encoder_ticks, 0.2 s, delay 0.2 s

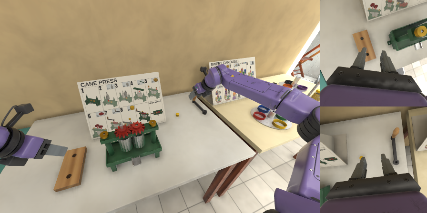R joints 132 63 51 85 82 67 -4, 644 -415 155, 57 5 -82, 8 -100 0, 43. L joints 143 69 60 124 80 85 -1, 467 216 183, 40 -23 -89, -50 -87 0, 42. Torso joints 569. Base. Camera 132 -28 539, 75 -26 -60, -33 -95 0
3546,2759,2628,3018,2976,2807,2005,43,3671,2834,2728,3464,2960,3011,2036,42,569,0,0,2048

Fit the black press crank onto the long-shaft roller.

3415,2737,2649,2813,3076,2717,1889,43,3671,2834,2728,3464,2960,3011,2036,42,569,0,0,2048
